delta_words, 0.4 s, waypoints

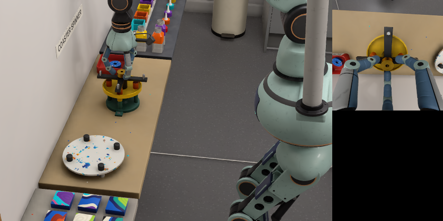R -121 914 1518, -1 100 -1, -57 -1 -82, 41, tips 0 -29 146, 25 14 147, -24 14 146. Base. Camera 1840, 1 57 82, 100 -2 0

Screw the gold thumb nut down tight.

R left 1 ccw 51 open 1t500499500i501499500m500501500 B500500500
